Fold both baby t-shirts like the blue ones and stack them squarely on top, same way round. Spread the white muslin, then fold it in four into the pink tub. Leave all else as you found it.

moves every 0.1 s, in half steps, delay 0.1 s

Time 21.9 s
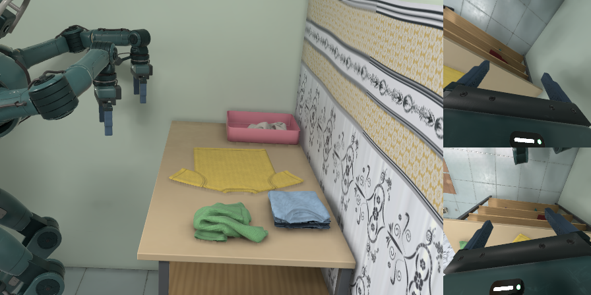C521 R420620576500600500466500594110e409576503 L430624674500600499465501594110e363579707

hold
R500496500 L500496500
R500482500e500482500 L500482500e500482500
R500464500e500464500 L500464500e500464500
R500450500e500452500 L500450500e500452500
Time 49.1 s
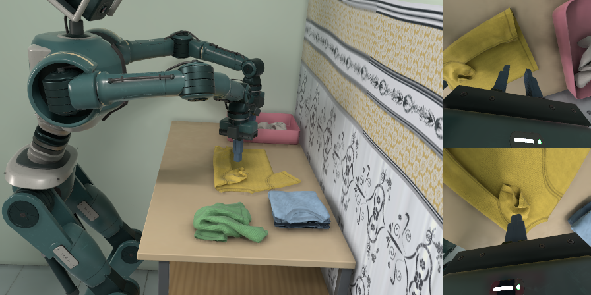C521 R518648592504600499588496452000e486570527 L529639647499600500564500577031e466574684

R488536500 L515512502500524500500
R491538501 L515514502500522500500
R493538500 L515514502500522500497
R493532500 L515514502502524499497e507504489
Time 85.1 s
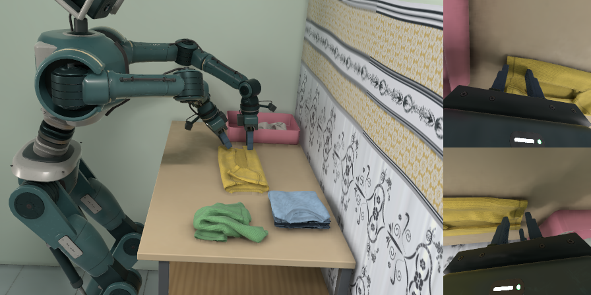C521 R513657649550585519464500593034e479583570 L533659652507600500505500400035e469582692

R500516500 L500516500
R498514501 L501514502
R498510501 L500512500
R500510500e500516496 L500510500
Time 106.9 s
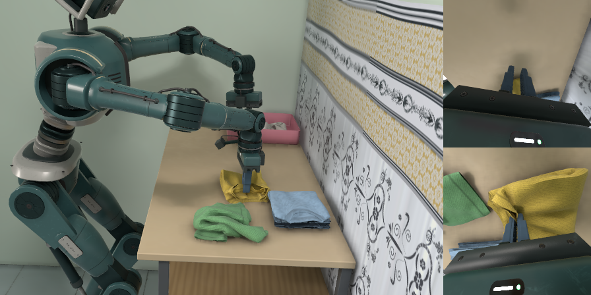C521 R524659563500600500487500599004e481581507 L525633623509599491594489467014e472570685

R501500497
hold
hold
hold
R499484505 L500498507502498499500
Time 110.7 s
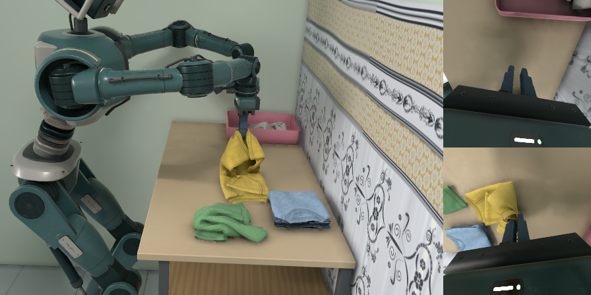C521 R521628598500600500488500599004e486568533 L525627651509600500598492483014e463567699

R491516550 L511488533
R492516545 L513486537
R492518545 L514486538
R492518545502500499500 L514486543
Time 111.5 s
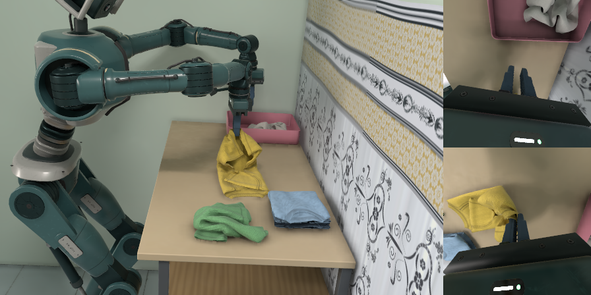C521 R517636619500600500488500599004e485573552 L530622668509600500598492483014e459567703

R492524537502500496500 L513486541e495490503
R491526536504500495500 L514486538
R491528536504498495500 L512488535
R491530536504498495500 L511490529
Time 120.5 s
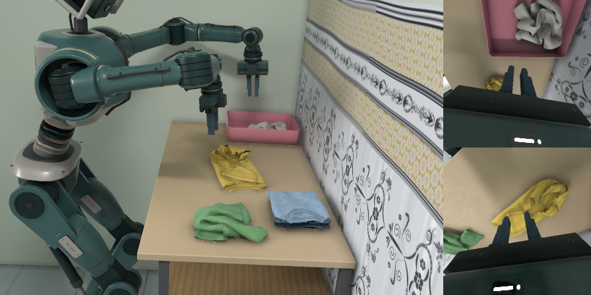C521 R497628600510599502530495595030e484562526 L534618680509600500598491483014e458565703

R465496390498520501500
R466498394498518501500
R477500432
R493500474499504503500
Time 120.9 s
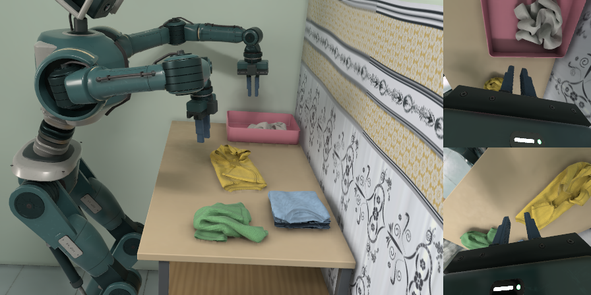C521 R491628581509600501540495591030e480561510 L534618680509600500598491483014e458565703

hold
hold
R505504501502508503504e499496503 L496504490500510500503
R512510504505518504508 L491508482501522502505
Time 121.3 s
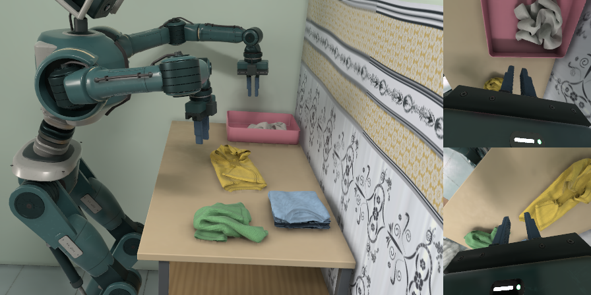C521 R491628580508600501541496591030e478561507 L534618680509600500598491483015e458565703

R517512508508522505500 L490514476501528502500
R517514508509522506504 L488514472501528502500
R521516508509522506500 L486516469501528502500
R522518510508520505504 L485518467501528502504
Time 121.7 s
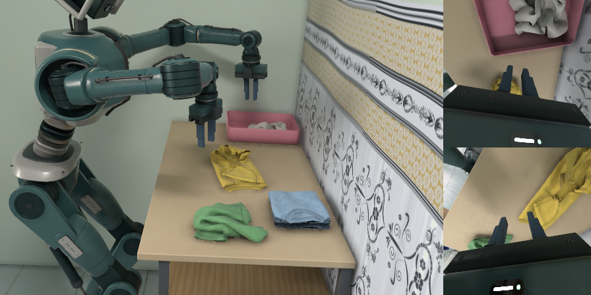C521 R494630582505600505555493583042e479562507 L532620675508600499593493464019e458567704

R523520511508520505500 L484520463501530502500
R526520512510522505505 L483520461501528502500e504498495
R528520511510522505500 L482520459501528502500
R528520511509522506504 L482520459501528502504
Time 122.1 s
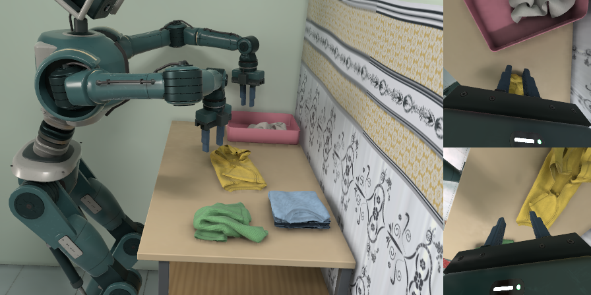C521 R499634584502599511568491573051e480566507 L529624667506600499584494446023e459568703

R527522514508520505500 L481522458501528502500
R527522514508522505504 L481522458501528502500
R529522513508522505500 L480522456501528502500
R529522513509522506504 L480522456501528502504
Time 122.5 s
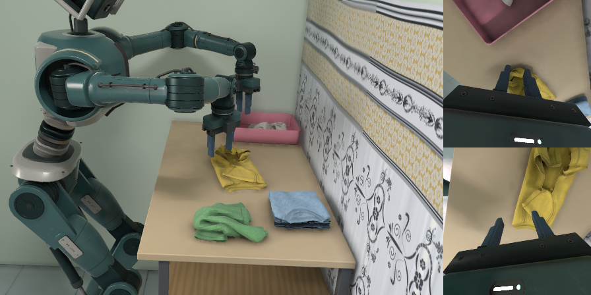C521 R505639587500599516579490561059e481570508 L525629659505600499571496430027e460569702

R529522513510520505500 L481522458502528503500
R529520513509522504504 L481522458502528503500
R526520512508522505500 L480522460501528502500
R526520512509522506504 L481520462501528502504
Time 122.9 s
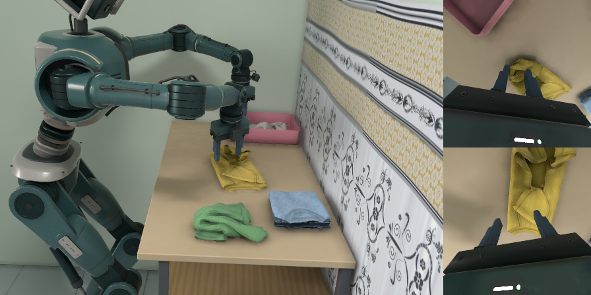C521 R511643589499597522588490547067e482575510 L521633649503600499555498417031e463571699

R525520510509520506500 L483518464501528502500e512504485
R524518509509520504505 L484518463501528502500e511502487
R521516511509522504500 L485518467501528502500e511504487
R520514509509522506504 L488516472501526502504e509502488
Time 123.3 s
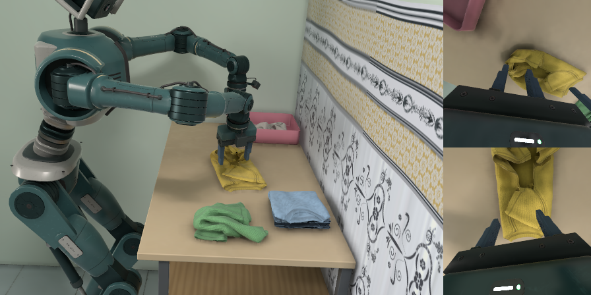C521 R516648591499596528594491533076e483579511 L517637642502600500537499407035e465572697

R517512508509522506500 L489514474501528502500
R515510505508520505500 L491510477501526502500
R509506504 L494506487501516502500
R503504501503504501500 L499502494500506500500
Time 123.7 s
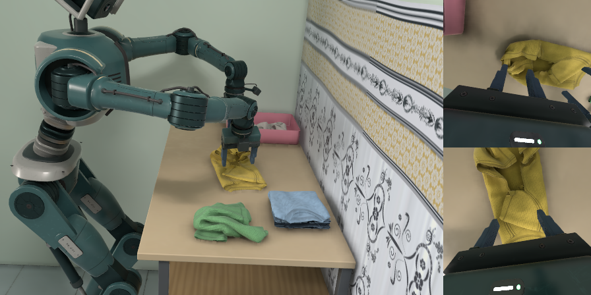C521 R519650593499594534598494518080e483582512 L515640637500600500519500402039e467572694

L500500500
R500500500
L500500500500498500500
R500506500 L500500496495486496500
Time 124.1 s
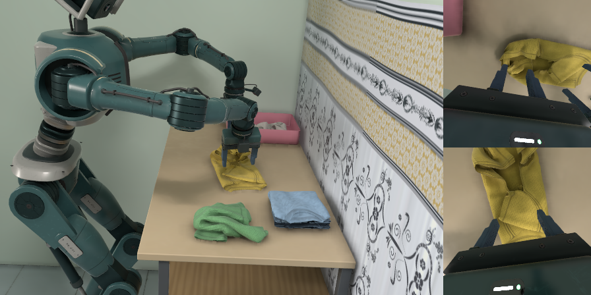C521 R519650593500594535598494518080e482582511 L515640637501600500518500402039e467573693

R500512500 L499500491492474491500
R500516500 L501502490490466487500
R500516500 L502502487487466487500
R500516500 L500502488487466487500
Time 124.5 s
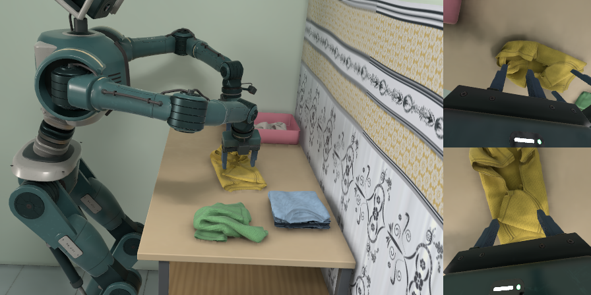C521 R520653593500594535598494518080e482583512 L515640635508600495536493407039e466573696

R498514501 L500502488489466486500
R498514501 L501504490490466487500
R500512500 L501504490490466487500e494502509
R502512499 L502504492490466487500e494500509
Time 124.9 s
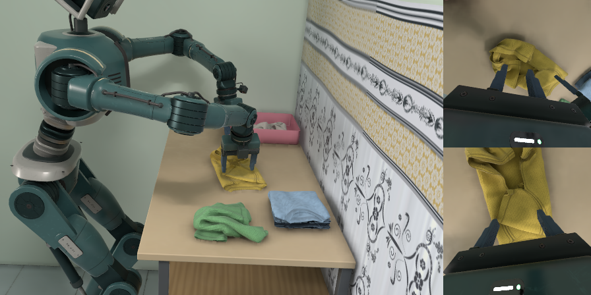C521 R519656593499594534598494518080e482585512 L515641632520597490559480421039e463575699

R502510499 L500504493490468487500
R500512500 L500506493488468488500
R500510500 L502506492487466487500
R500510500 L502506492489466486500
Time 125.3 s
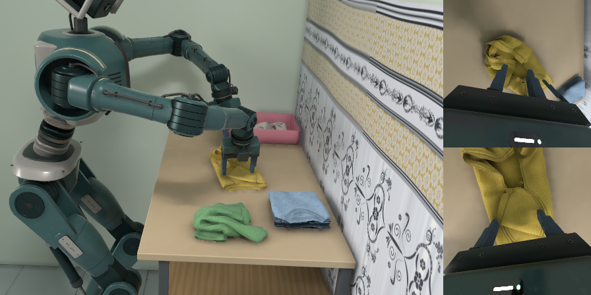C521 R519658593500594535598494518080e483586513 L515642631531594489573469439039e462576701

R500508500 L502506492489466486500
R500508500 L501506495490466487500
R500508500 L502506496488466488500e502508496
R500506500 L501506495488466488500
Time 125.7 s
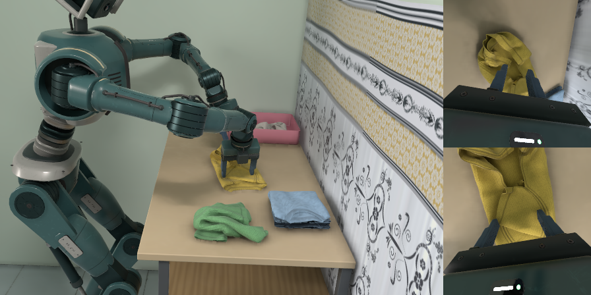C521 R519660593500594534598494518080e482587513 L516643629541591491581459458039e462578701

R500504500 L502508496489466486500
R500502500 L502508496490466487500
L503508498490466487500
R500502500 L503508498490466487500
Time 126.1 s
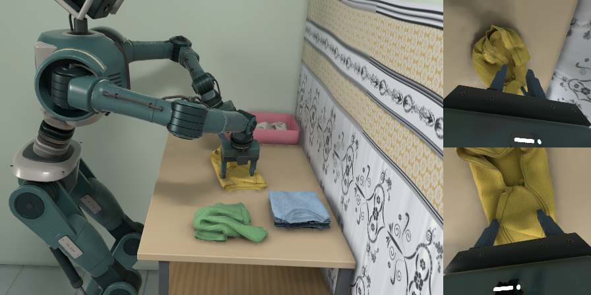C521 R519660593500594534598494518080e482588513 L516645629551586496584449483039e463581700

L502510499490468487500
L504510500493480493500
L506512499
L509514499
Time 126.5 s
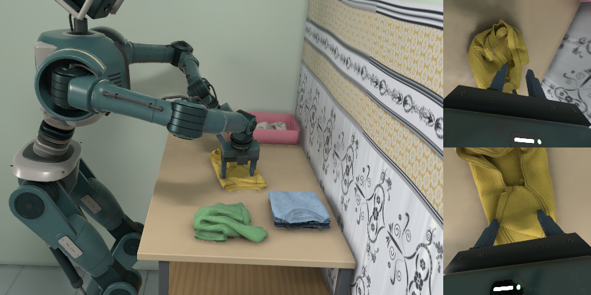C521 R519661593500594535598494518080e482588513 L517647629557582501582443501039e464585698

L509518499
L513520502
L514522501
L516524500
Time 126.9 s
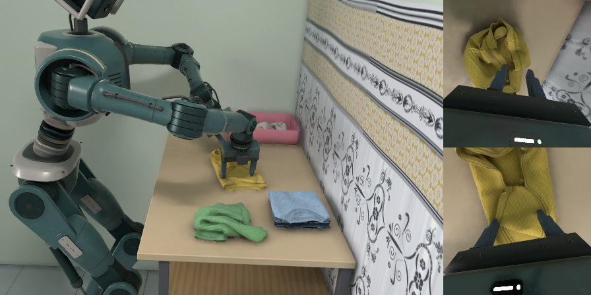C521 R519661593500594534598494518080e482588513 L519650628557582501582443501039e464587697

L516524500
L517524501
L516522500
L512516500
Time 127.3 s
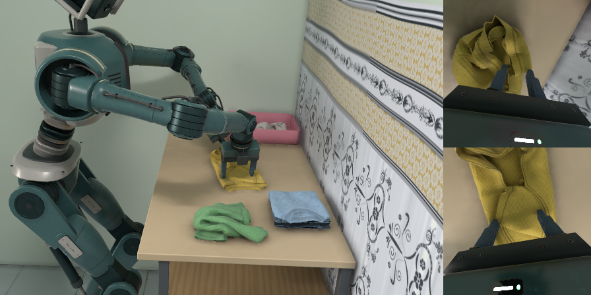C521 R519661593500594534598494518080e482588513 L523656629557582501582443501039e465589696

L504506500e504494495
Le502494499
hold
hold
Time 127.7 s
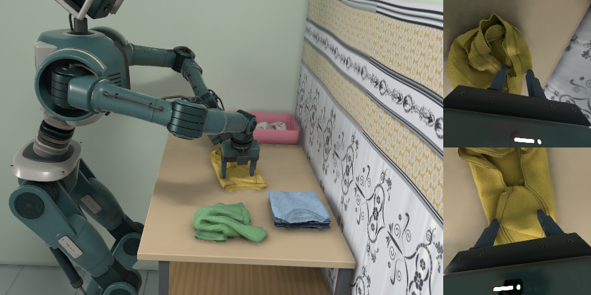C521 R519661593500594534598494518080e482588513 L524657628557582501582443501039e466589695

R500504500
R500506500
hold
hold
L500500500500500500492
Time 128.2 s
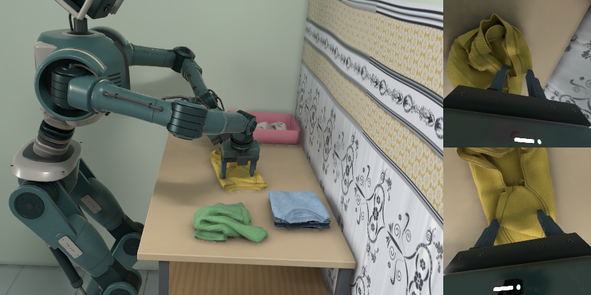C521 R519661593499594535598494518080e482588513 L523657628557582501582443501039e466590695

hold
hold
hold
L501500502500500500494
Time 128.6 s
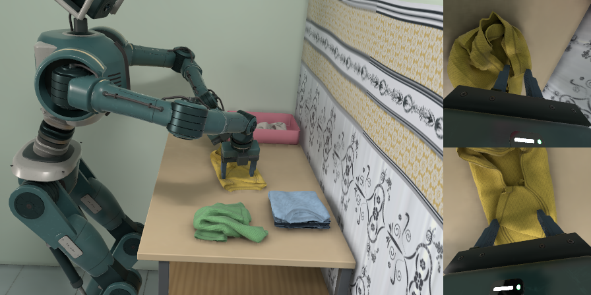C521 R519661593499594535598494518080e482588513 L523657628557582501582443501031e466590695

hold
hold
hold
L500500500500500500493
hold
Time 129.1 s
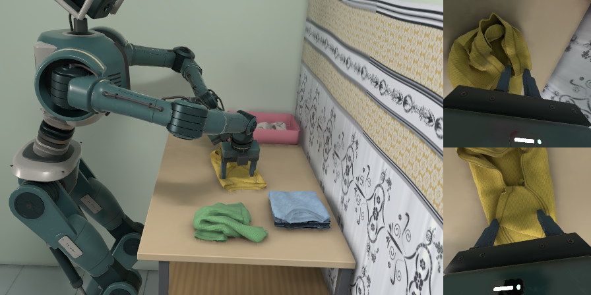C521 R519661593499594535598494518080e482588513 L524657629557582501582443501021e466590695

hold
hold
L500502500500500500493
hold
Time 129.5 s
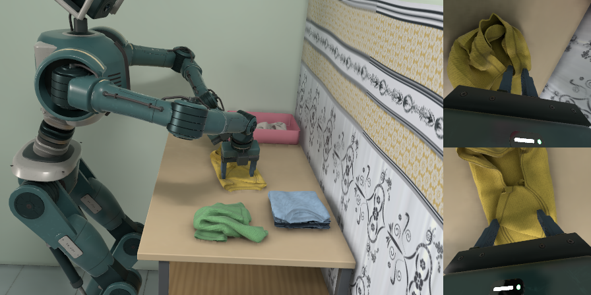C521 R519661593499594535598494518080e483588513 L523657629557582501582443501011e466590695

hold
hold
L500500500500500500496
hold
hold
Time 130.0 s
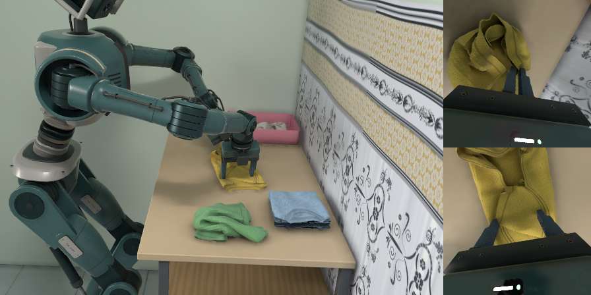C521 R519661593499594535598494518080e483588513 L523657629557582501582443501005e466590695

hold
L502500499500500500495
hold
hold
L500500500
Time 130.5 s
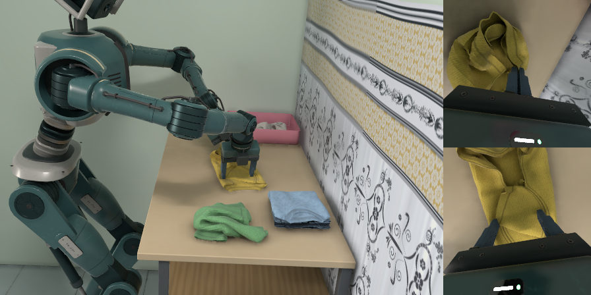C521 R519661593499594535598494518080e483588513 L524657628557582501582443501002e466590695

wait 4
L502488503
L505478504
L508472505
L507474507
L508478509
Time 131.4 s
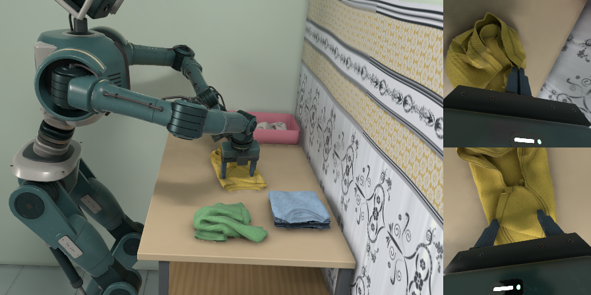C521 R519661593499594535598494518080e482588513 L524653629557582501582443501002e465588696

L509484511
L510488513502504503500
L510490517502510508500
L510492520504514510500
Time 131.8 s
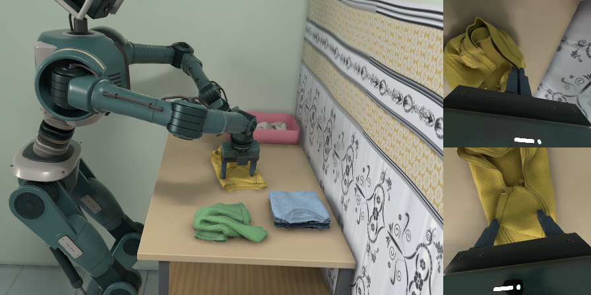C521 R519661593499594535598494518080e483588513 L526649632556583500583444498002e464585698

L512494523504514510500
L511494526504514510500
L512494528502514511500
L511494529504514510500
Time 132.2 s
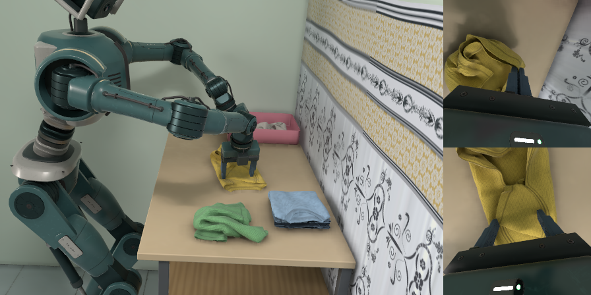C521 R519661593499594535598494518080e482588513 L528648636551586497586449490002e463583700

L512496530504514510500
L511498529504514510500
L509500527504514510500e494486509
L507502526504512510500
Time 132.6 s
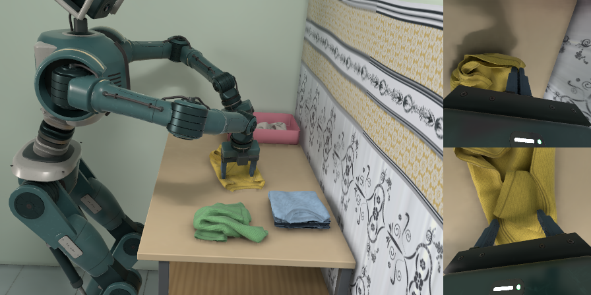C521 R519661593499594535598494518080e482588513 L531647642544590494587456480002e461581703

L507504526505512511500
L507510526506512513500
L506512525505512511500
L505518523505512511500
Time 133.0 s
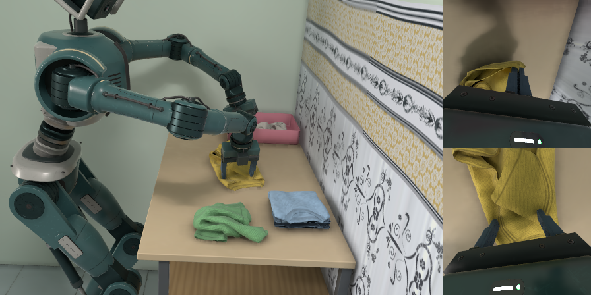C521 R519661593499594535598494518080e483588513 L532648648536593493588463471002e460579703

L504520526505512511500
L503524524505512511500
L503522524506510510500
L502514515504506507500
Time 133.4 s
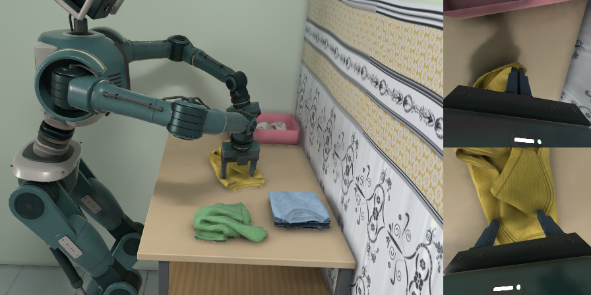C521 R519661593499594535598494518080e483588513 L533652653528596493588471463002e461581702

hold
hold
hold
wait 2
L509508504499494503500
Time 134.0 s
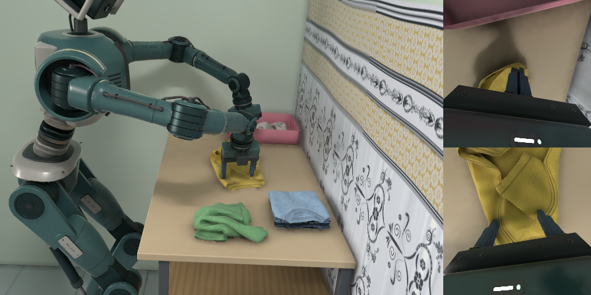C521 R519661593499594535598494518080e483588513 L533653655525597494588474460002e461581702

L520516509499486505500
L522520510500482507500
L521518511500482507500
L518514510499482505500
